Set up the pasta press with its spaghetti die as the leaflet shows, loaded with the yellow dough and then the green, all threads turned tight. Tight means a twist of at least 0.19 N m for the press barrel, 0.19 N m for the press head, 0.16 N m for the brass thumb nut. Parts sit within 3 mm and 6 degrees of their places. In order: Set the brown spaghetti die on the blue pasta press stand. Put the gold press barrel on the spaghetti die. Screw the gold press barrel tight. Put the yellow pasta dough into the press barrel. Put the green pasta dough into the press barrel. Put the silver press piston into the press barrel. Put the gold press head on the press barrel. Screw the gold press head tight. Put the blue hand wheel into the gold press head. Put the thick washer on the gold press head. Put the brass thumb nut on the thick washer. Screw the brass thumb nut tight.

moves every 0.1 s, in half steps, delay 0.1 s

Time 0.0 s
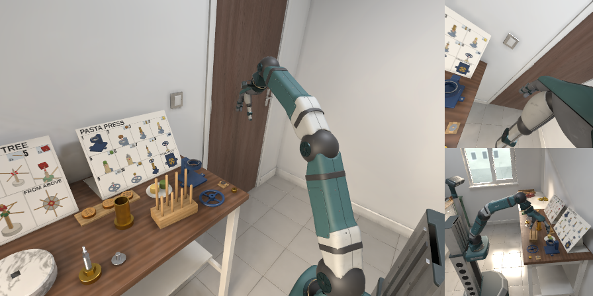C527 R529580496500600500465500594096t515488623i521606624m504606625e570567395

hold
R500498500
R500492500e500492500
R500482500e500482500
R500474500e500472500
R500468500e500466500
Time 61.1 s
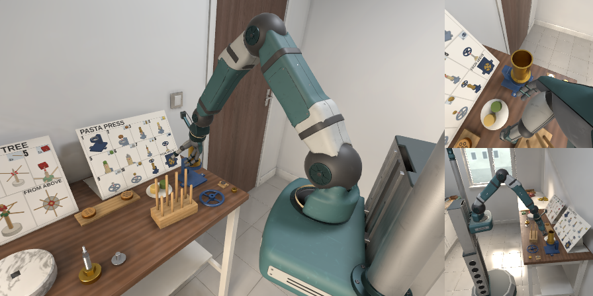C527 R465625463433573485550559563075t515502625i524592625m506592625e525502408

R463536492525446494500
R463542498527446494500
R462546504527446492500
R463548510528448490500
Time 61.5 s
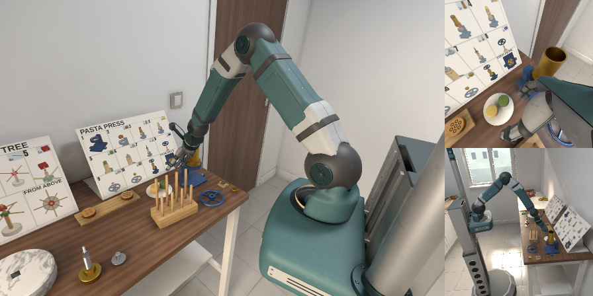C527 R458633460445580474522544587075t515502625i524592625m506592625e519508410

R464548514529450492500
R466546512527454492500
R472538510523464493500
R479528507517472494500
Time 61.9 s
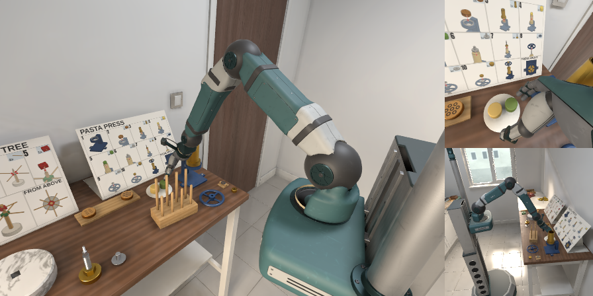C527 R451643463461588473490525596075t515502625i524592625m506592625e513518414

R489514505
R498504500502496500500
hold
hold
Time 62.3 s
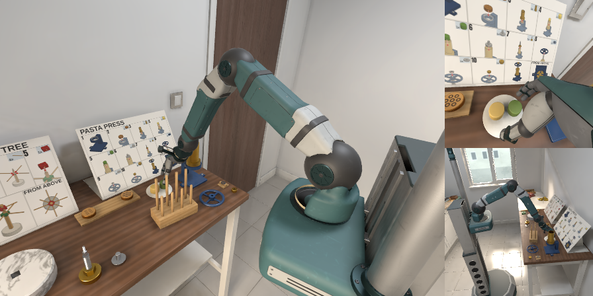C527 R448647464467591476478518596075t515502625i524592625m506592625e511522415

R500500500500500500500
Rt500498500i499502500m500494499
Rt500494500i496507500m499477491
Rt500490499i493511499m499457470
Rt500489499i493510499m500461456
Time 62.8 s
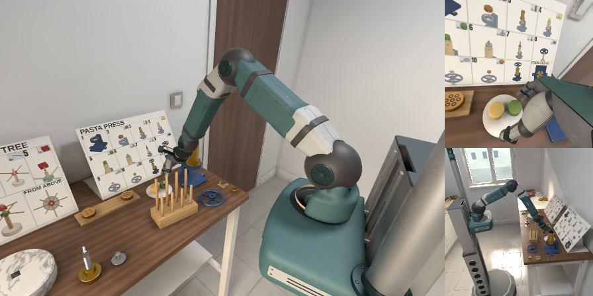C527 R448647464467591476478518596074t515499625i522595625m506582623e511522415

Rt500492499
Ri498502499m501494482
Rm501498493
Rm500500495
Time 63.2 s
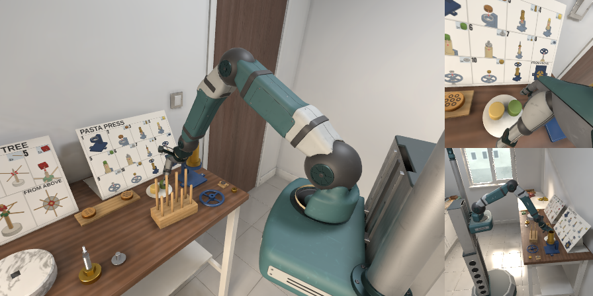C527 R448647464467591476478518596070t515488623i516604624m506544579e511522415

Ri500503499
hold
hold
hold
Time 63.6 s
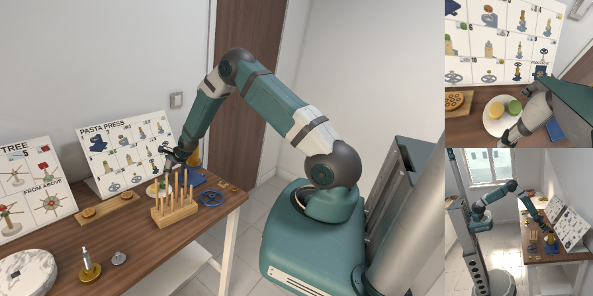C527 R448647464467591476478518596071t515488623i515604624m506544575e511522415

hold
R498500500t501502501i500499501
R491506498500498500500t501516501i500488501
R485514495
R480518494500496500500t500512500i500486500
R478518493500496500500t500505500i500487500
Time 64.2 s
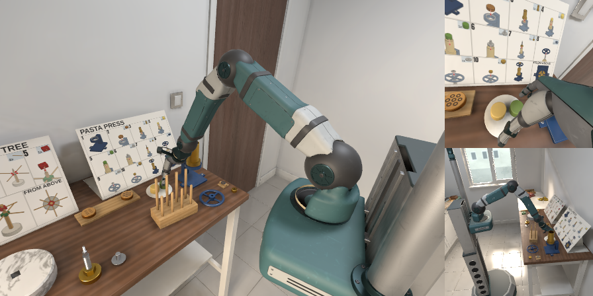C527 R447649463467591475477518596055t515498624i515594625m506544575e510524415

R480516494500496500500i500494500
R482518494t500501498i500495500
R485518495500498502500t500501500i500498500
R485516495500498502500t500504500i500492500m500500499
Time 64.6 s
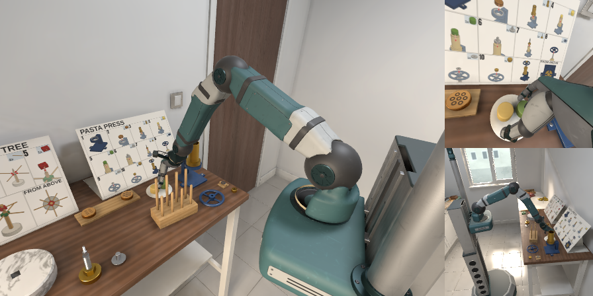C527 R443652462468591474475518595044t515505624i515584625m506544575e507528415

R487516497500498500500t500504500i500499500
R489516496500498500500
R491518496500498500500t500504500
R491516498t500502500i500497500
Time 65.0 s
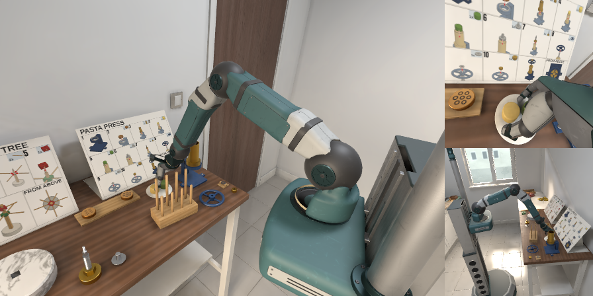C527 R440656461468591474473518595038t516509625i515580625m506544574e505531415

R494510499t500509499i500490499m500500498
Rt500501500i500501500m500500501
hold
hold
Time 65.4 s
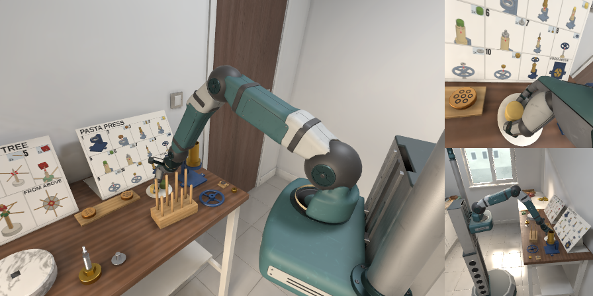C527 R439658461469591474473518595030t515515624i515575625m506544573e504534415

Rt500504500i500495500
Ri500495500
Ri500495500
Rt500504500i500496500
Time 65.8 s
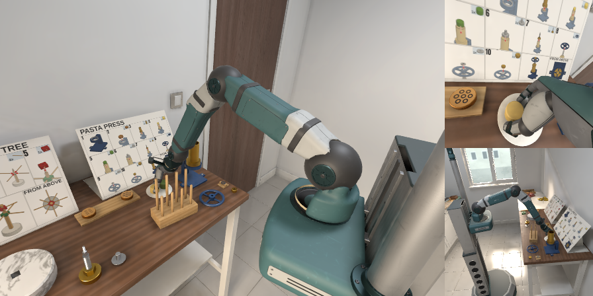C527 R439658461468591474473518595030t515515624i515577625m506544575e504534415

Rt500504500i500496500
Rt500504500i500496500
Rt500504500i500496500
Rt499504500i499496500
Rt500501500i500499500
Rt500505499i500495499m500500498
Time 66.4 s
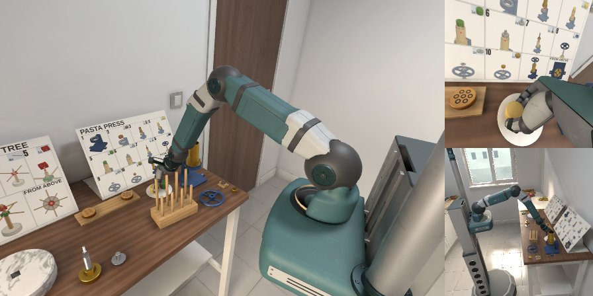C527 R439658461468591474473518595022t515521625i515572626m506544575e504534415

Rt501507498i501493498m500500497
Rm500500497
Rt500508499i501492499m500500497
Rm500500497
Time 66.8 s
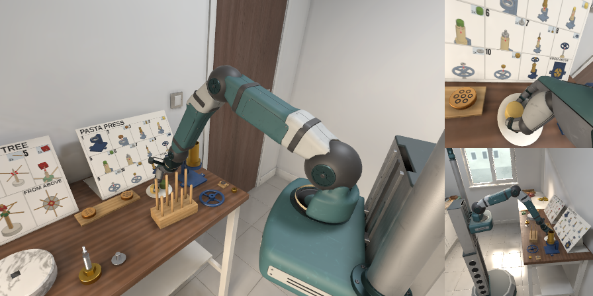C527 R439658461468591474473518595020t516522624i516570625m506544571e504534415

Rm500500497
R500496500m500500497
R500480500
R502460502m500500497
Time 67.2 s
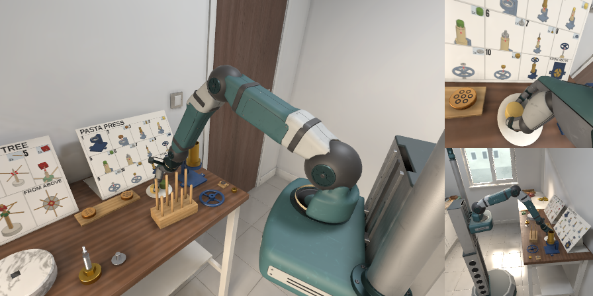C527 R439658461469591474473518595018t515523624i516570625m506544568e504534415

R514440507502502500500t501508498i501492498m500500497
R526428515502504500500
R538420522500506500500t501507499m500501498
R545414529500508500500
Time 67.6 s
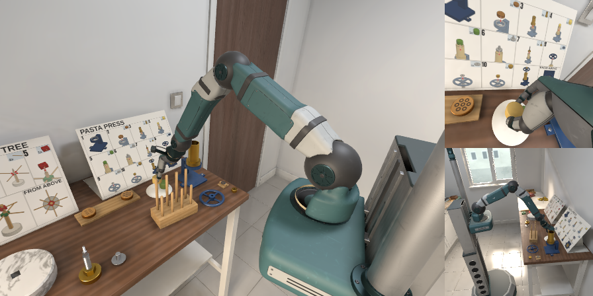C527 R442645463468591475474517595017t515524624i516569625m506544564e508524414

R550412530500510500500
R552414530500510498500
R554416531500510498500
R557420535500512498500
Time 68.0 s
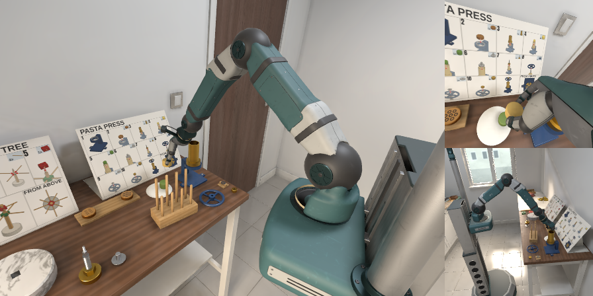C527 R453626469466591478481516597017t516524624i516568625m506545563e518510411

R558424539498514498500
R559428544498514498500
R562436550500514498500
R567446553500516500500
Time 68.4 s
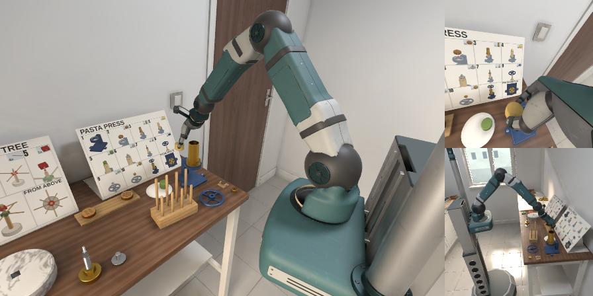C527 R465611478464591481491517598017t516524624i516568625m506545563e528500408

R562464550500516500500
R555482543500514500500
R533506528
R513520512
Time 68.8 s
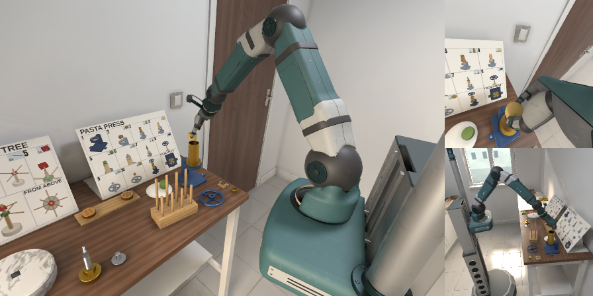C527 R476604487462591484501518598017t516524624i516568625m506545563e535497409

R505518503
hold
hold
hold
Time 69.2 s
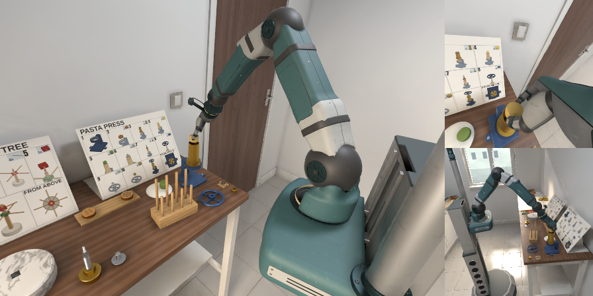C527 R477607488463591484501517598017t516524624i516568625m506545563e535498410

hold
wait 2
R500506500
R498514500
R498518500
